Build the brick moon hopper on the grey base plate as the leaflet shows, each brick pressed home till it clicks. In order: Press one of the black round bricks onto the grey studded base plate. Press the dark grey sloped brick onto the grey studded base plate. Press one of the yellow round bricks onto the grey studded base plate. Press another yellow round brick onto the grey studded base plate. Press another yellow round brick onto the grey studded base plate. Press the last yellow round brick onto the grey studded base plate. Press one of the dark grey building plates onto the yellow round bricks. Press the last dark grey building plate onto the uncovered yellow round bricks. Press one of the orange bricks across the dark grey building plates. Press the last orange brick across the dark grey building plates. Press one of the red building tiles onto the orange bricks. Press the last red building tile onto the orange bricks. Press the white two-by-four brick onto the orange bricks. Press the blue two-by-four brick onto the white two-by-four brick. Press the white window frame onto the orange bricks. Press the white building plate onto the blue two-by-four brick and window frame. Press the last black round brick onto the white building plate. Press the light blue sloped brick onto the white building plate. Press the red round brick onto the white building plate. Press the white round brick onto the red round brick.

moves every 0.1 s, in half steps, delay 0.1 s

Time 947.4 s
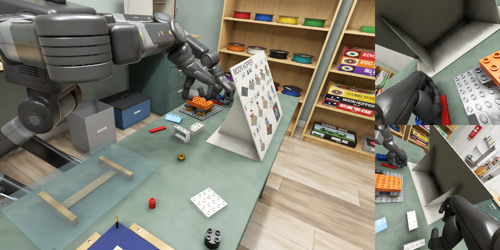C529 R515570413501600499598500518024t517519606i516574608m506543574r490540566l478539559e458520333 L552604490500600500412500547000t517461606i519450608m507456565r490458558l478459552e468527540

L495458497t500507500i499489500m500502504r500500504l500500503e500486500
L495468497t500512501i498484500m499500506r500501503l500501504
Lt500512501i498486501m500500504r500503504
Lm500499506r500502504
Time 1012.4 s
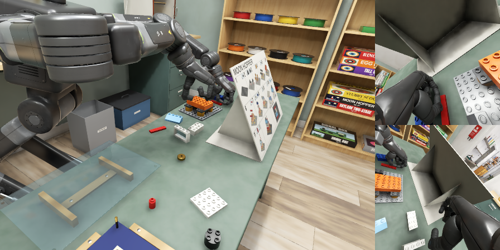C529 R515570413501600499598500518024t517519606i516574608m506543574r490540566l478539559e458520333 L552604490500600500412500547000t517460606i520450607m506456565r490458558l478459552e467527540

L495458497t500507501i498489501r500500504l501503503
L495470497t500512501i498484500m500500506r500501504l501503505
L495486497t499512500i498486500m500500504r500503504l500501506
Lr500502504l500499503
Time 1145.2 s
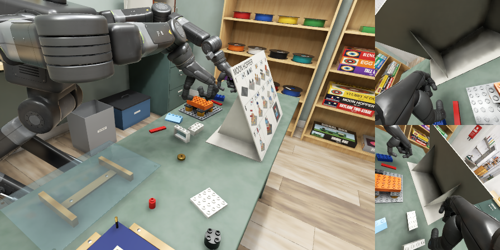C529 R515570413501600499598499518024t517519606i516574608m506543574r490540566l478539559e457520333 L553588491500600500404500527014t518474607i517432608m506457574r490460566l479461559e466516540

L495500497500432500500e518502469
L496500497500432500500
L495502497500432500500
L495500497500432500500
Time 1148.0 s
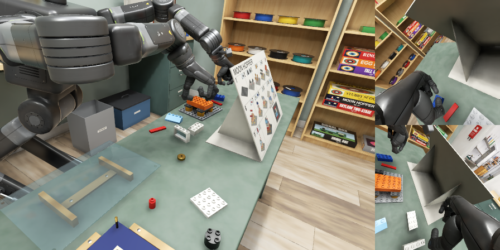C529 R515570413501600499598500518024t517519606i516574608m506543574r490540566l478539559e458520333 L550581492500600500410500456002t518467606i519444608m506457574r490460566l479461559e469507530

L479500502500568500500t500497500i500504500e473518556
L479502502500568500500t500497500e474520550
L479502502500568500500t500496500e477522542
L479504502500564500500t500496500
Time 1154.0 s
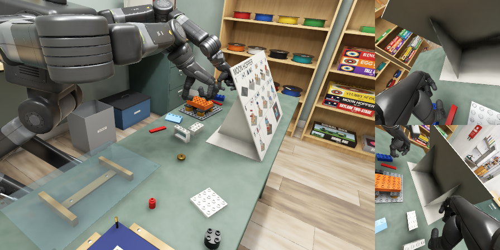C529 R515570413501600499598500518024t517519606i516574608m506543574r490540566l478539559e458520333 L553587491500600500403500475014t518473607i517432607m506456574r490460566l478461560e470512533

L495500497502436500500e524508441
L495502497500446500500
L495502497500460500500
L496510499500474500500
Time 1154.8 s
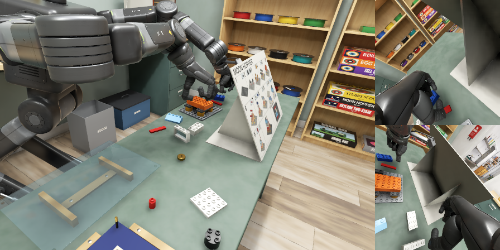C529 R515570413501600499598500518024t517519606i516574608m506543574r490540566l478539559e458520333 L553590491500600500431500428014t518473607i517432607m506456574r490460566l478461560e475514519

hold
hold
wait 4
L496494499t500495500i501505500
L496484499500502500500
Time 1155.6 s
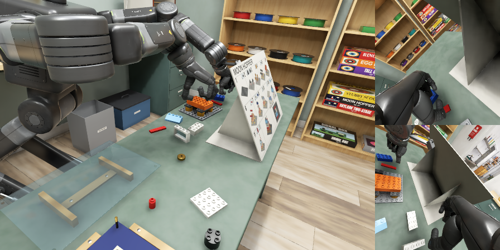C529 R515570413501600499598500518024t517519606i516574608m506543574r490540566l478539559e458520333 L553591491500600500431500428014t518473607i517432607m506456574r490460566l478461560e475515519

L494464499500510500500i501505500
L492452498500520500500i500505500
L487454502500536500500t500499500i500505500e483474535
L484468501500550500500t500498500i500505500e475484552
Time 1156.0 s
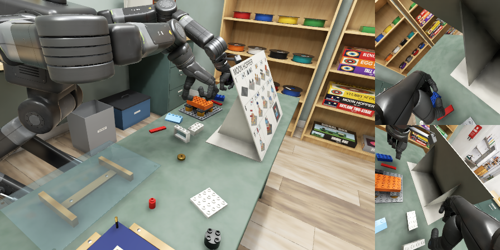C529 R515570413501600499598500518024t517519606i516574608m506543574r490540566l478539559e458520333 L552585491500600500426500432006t518468607i518438608m506456574r490460566l478461560e474512522

L481484502500562500500t500497500i501505500e473498562
L481496502500566500500t500497500i501505500e473512564
L481502504500568500500t500497500i501505500e474514558
L481500502500568498500t500497500i500504500e473514554
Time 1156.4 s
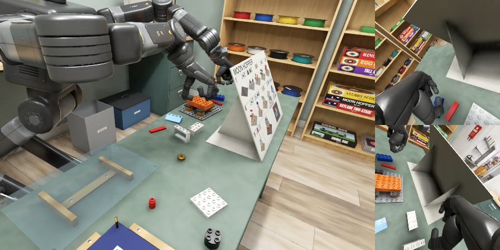C529 R515570413501600499598500518024t517519606i516574608m506543574r490540566l478539559e458520333 L549581492500600500406500466000t518466607i519445608m506456574r490460566l478461560e468508534

L479500502500568500500t500497500i500503500
L479500502498566500500t500497500
L479500502498564500500t500496500
L481504502500560500500t500495500
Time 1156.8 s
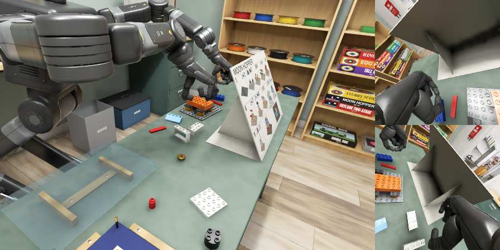C529 R515570413501600499598500518024t517519606i516574608m506543574r490540566l478539559e457520333 L546581493500600500401500513000t518462607i519448608m506456574r490460566l478461560e462510544

L485514501500548500500t500499499i500501499
L488530500500534500500t500498498i500503498m500500499r500500499l501500499
L490550498500518500500i501504498m500500497r500500497l501500497e508536500
L494558499500508500500e511536494
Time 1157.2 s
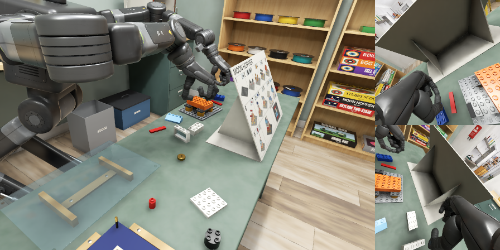C529 R515570413501600499598499518024t517519606i516574608m506543574r490540566l478539559e457520333 L544583493500600500411500545000t518461607i519448608m506456574r490460566l479461559e459516549

L494550499m500500497r500500497l500500498e512530492
L495532497m500500497r499499498l500499498
hold
Lr500499499
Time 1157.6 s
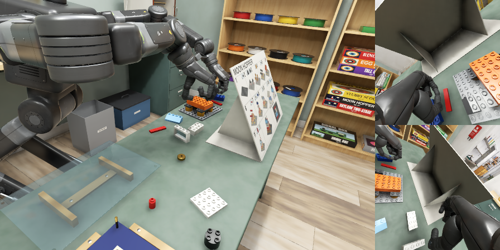C529 R515570413501600499598499518024t517519606i516574608m506543574r490540566l478539559e457520333 L543593494500600500413500549000t517461606i520449608m506456570r490460562l479461556e461519549

L496500497r500499499
hold
Li500501499
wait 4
L495514497
L495528497
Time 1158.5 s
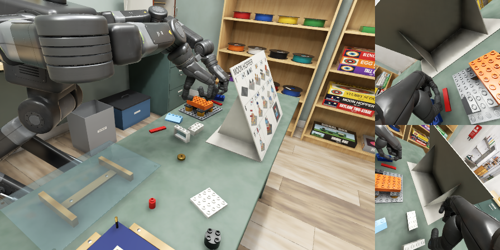C529 R515570413501600499598500518024t517519606i516574608m506543574r490540566l478539559e457520333 L543593494500600499412500548000t517460606i519449608m506456569r490459561l479460555e461520549

L495540497
L496540497
L495536497
L495530497
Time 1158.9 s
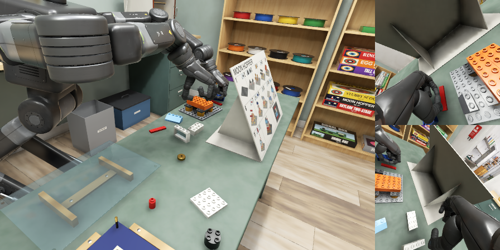C529 R515570413501600499598500518024t517519606i516574608m506543574r490540566l478539559e457520333 L543600494500600499412500548000t517460606i519449608m506456569r490459561l479460555e462523548

L495524497
L496518497
L499512496t500499499
L503510495t500497498i500502499m500500499r500500499l500500499
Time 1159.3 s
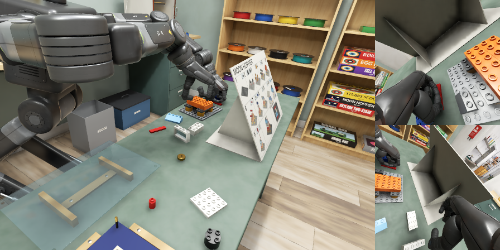C529 R515570413501600499598499518024t517519606i516574608m506543574r490540566l478539559e457520333 L544604494500600499413500548000t517461606i520450607m506456569r490459561l479460555e462525547

L516510493i500502499m500500498r500499498l500499498
L529510489m500500497
L535510489t501495499i501503500r500499498l500499498
L533510488m500499498e526522460
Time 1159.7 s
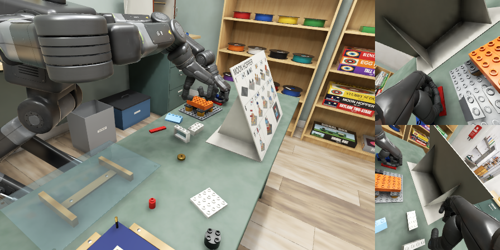C529 R515570413501600499598500518024t517519606i516574608m506543574r490540566l478539559e458520333 L547604493500600499412501548000t517461605i520450606m507456567r490458559l478459554e464527545

L522508490i500503500e521518467
L512500492i500503498r500500499e512518480
L501498496
L496498497
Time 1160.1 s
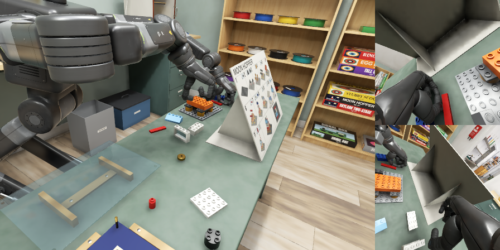C529 R515570413501600499598500518024t517519606i516574608m506543574r490540566l478539559e458520333 L553606491500600499413500548000t518461606i520450607m507455565r490458558l478459552e468529539

L496488497
L497476495
L496462497t500500499i500498499m500501502r500500502l501501501
L495458497t500507501i499489501m500501505r500500504l501503503
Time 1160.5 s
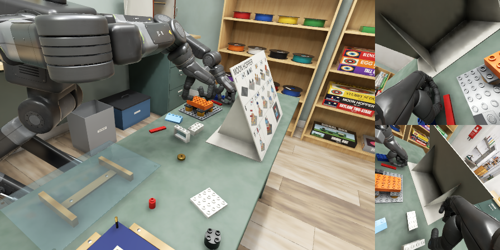C529 R515570413501600499598500518024t517519606i516574608m506543574r490540566l478539559e457520333 L554603491500600500413500548000t518460606i520450607m507455565r490458557l478459552e468528540

L495470497t500512501i498484500m500501508r500503505l501503505
L495488497t500512501i498486501m500500507r500502506l500501506
Ll500499504
Ll500499502
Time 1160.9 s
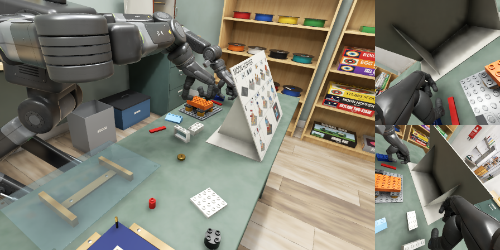C529 R515570413501600499598499518024t517519606i516574608m506543574r490540566l478539559e457520333 L554598491500600500413500548010t518470607i518435608m507457572r490460563l479462557e467525541

Lr500500501
L495496497
L495490497
L495474497500494500500
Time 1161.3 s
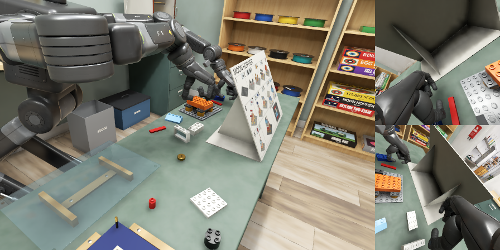C529 R515570413501600499598500518024t517519606i516574608m506543574r490540566l478539559e457520333 L554597491500600499413500548014t518473607i518432608m507456574r490460566l479461559e467525541

L496456497500486500500
L496452497502472498500e502462490
L495462497502456500500e503454482
L493476496500444500500
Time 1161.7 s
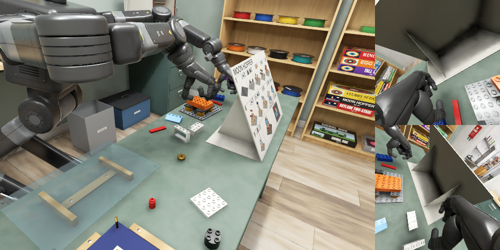C529 R515570413501600499598500518024t517519606i516574608m506543574r490540566l478539559e457520333 L554589491500600500407500536014t518473607i518432608m507456574r490460566l479461559e466519541

L495488497500436500500
L495498497500434500500e518504471
L495502497500432500500
L495504497500430500500
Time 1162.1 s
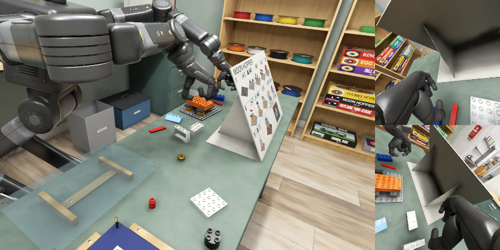C529 R515570413501600499598499518024t517519606i516574608m506543574r490540566l478539559e457520333 L553587491500600500400500493014t518473607i518432608m507456574r490460566l479461559e468512536

L495500497500430500500
L495500497500434500500
L495500497502436500500e526512442
L495502497502446500500
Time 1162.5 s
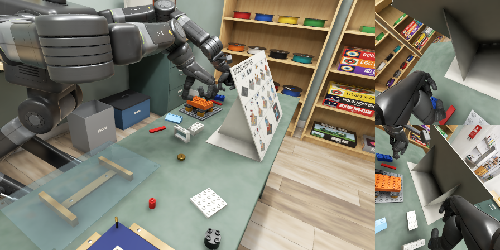C529 R515570413501600499598500518024t517519606i516574608m506543574r490540566l478539559e458520333 L553587491500600500414500448014t518473607i518432608m507456574r490460566l479461559e472513528

L496502497500460500500
L496508497500474500500
L496516499
L496522497
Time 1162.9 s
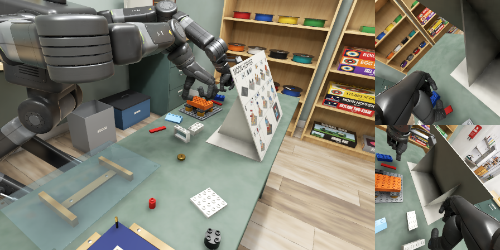C529 R515570413501600499598500518024t517519606i516574608m506543574r490540566l478539559e458520333 L553588491500600500431500428014t518473607i518432608m507456574r490460566l479461559e475514520

L498518500500500500500
L498510498
hold
hold
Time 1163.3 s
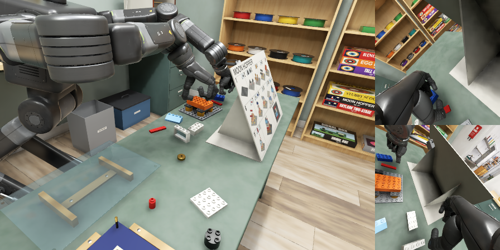C529 R515570413501600499598500518024t517519606i516574608m506543574r490540566l478539559e458520333 L553591491500600500431500428014t518473607i518432608m507456574r490460566l479461559e475516520

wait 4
L496492499t500495500i500505500e501498494
L496482499500502500500e500496498
L494462499500510500500i500505500e494486511
L490452500500520500500i501505500
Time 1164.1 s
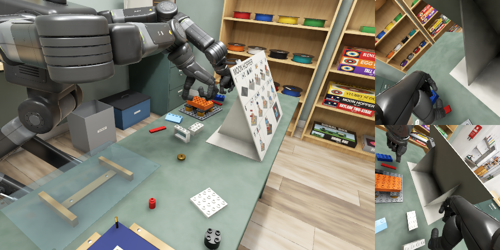C529 R515570413501600499598500518024t517519606i516574608m506543574r490540566l478539559e458520333 L553590491500600500430500428009t518470607i518436608m507456574r490460566l479461559e475514519

L487454502500536500500i501505500
L484470501500552500500t500498500i501505500
L481484502500562500500t500497500i500505500
L481494502500566500500t500496500i500505500e472504562
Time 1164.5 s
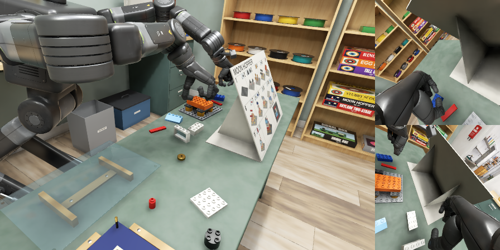C529 R515570413501600499598499518024t517519606i516574608m506543574r490540566l478539559e458520333 L551581492500600500416500446004t518468607i519442608m507456574r490460566l479461559e471509528

L481500502500566500500t500496499i501505499e473510556
L479502502500568500500i501505499e473516554
L479500502500568500500t500497500e473524552
L479502504500568500500t500497500e477526544
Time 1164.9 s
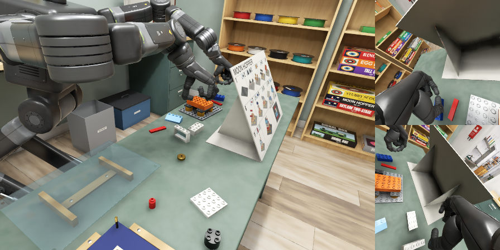C529 R515570413501600499598499518024t517519606i516574608m506543574r490540566l478539559e457520333 L548581492500600500401500490000t518463606i519448608m507456574r490460566l479461559e465509540

L479500502500566500500t500496500e480528537
L479502502500562500500t500495500e486530528
L484514501500548500500t500499499
L490528500498534500500t500498498i500503498m500500498r500499499l500500499
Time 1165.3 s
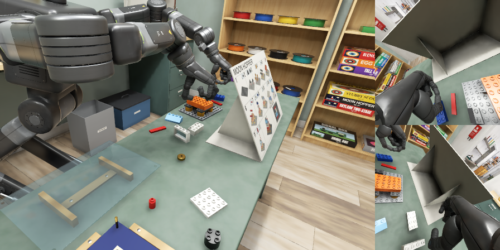C529 R515570413501600499598500518024t517519606i516574608m506543574r490540566l478539559e457520333 L544581493500600500406500534000t518460607i519448608m507456574r490460566l479461559e460512548

L490550498500518500500m500500497r500500498l500500497
L494560499m500500497r500500497
L495550497m500500497r500500497
L495532497500500500500m500500497l500499498
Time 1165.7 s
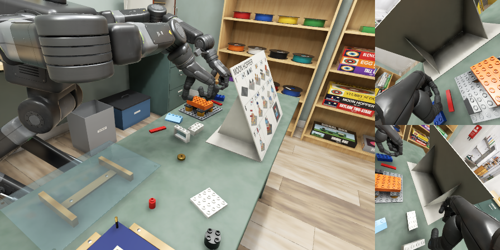C529 R515570413501600499598500518024t517519606i516574608m506543574r490540566l478539559e457520333 L543589494500600500413500549000t517460606i519449607m507456571r490460564l478461557e460518549

Lr500499498
hold
L496500497
hold
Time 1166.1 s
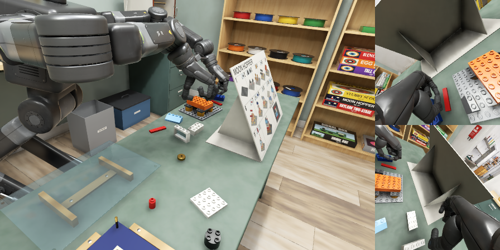C529 R515570413501600499598499518024t517519606i516574608m506543574r490540566l478539559e457520333 L543593494500600500413500549000t517460606i519449607m507456568r490459561l478460555e460520549

Li500502499
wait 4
L495514497
L497528495i500501499
L496542497t500499499e513524488
L496542497
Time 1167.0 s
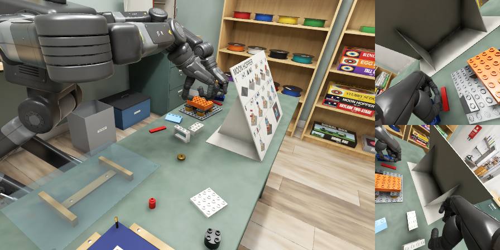C529 R515570413501600499598499518024t517519606i516574608m506543574r490540566l478539559e457520333 L543597494500600500413500549000t517460606i519449607m507456568r490459561l478460555e461522549

L495536497
L495528495
L495522497
L496518497
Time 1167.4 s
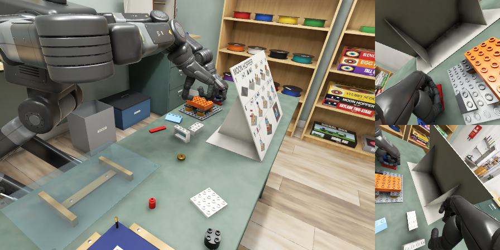C529 R515570413501600499598499518024t517519606i516574608m506543574r490540566l478539559e458520333 L543604494500600500413500549000t517461606i519449607m507456568r490459561l478460555e462524547

L501512496
L509510498t501496498i501503499m500500499r499499499
L525510497t501496499m500500498r499499498l501500498
L537510497m500500497
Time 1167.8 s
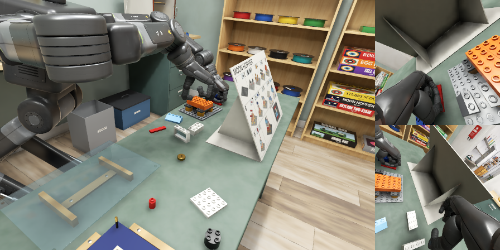C529 R515570413501600499598499518024t517519606i516574608m506543574r490540566l478539559e458520333 L545604493500600499413501549000t518461605i520450606m507456568r490458560l478460555e463526546

L533510496r500499498l500499498
L521508496t500496499m500499498
Li500503499
L498496498r500500499
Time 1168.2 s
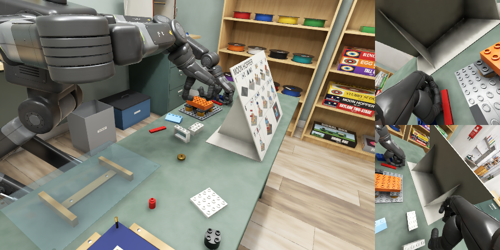C529 R515570413500600499598500518024t517519606i516574608m506543574r490540566l478539559e458520333 L552606493500600500413500549000t517460606i520450607m507456565r490457558l478459553e466529542

L495486497
L496474497
L496462497t501500500i499498500m500501502r500501502l501501501e503490496
L496460497t500507501i498490501m499501506r500501505l500500503
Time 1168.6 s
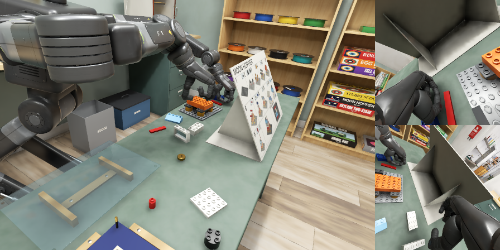C529 R515570413501600499598499518024t517519606i516574608m506543574r490540566l478539559e458520333 L552602493500600500413500549000t517460606i520450607m507455565r490458558l478459552e466528542

L495470497t500511501i498484501r500501504l500501504
Lt500512500i498486500m500500505r500503504
Lt500508500m500499503r500502504
Lm500500504r500501503l500500502
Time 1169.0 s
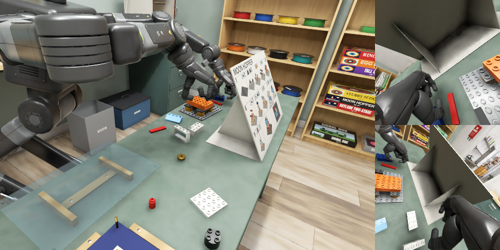C529 R515570413501600499598499518024t517519606i516574608m506543574r490540566l478539559e457520333 L552598493500600500413500549012t517472606i517434608m506456571r490460563l478460556e466525543

Lt500501500
L496496497r500499501
L496490497l501501502
L496474497500494500500
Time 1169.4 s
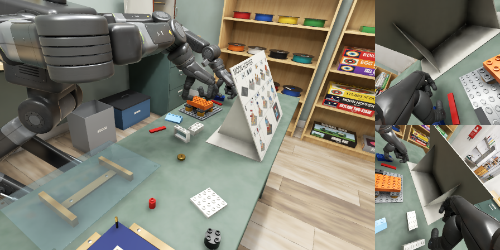C529 R515570413501600499598500518024t517519606i516574608m506543574r490540566l478539559e457520333 L552597493500600500413500549014t517474606i517432608m506456574r490460566l478460558e466525543

L495456497500486500500
L495452497500472500500
L495460497502456500500e505458483
L493478496502444500500
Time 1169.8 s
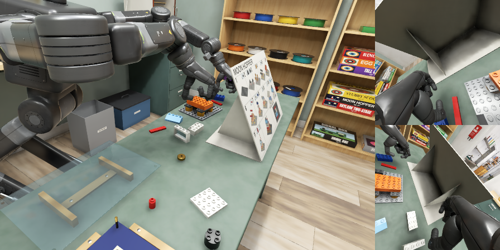C529 R515570413501600499598499518024t517519606i516574608m506543574r490540566l478539559e457520333 L552589493500600499407500536014t517474606i517432608m506456574r490460566l479461560e465520543

L495488497500436498500
L495498497500432500500
L496500497500432500500e523508464
L495502497500432500500
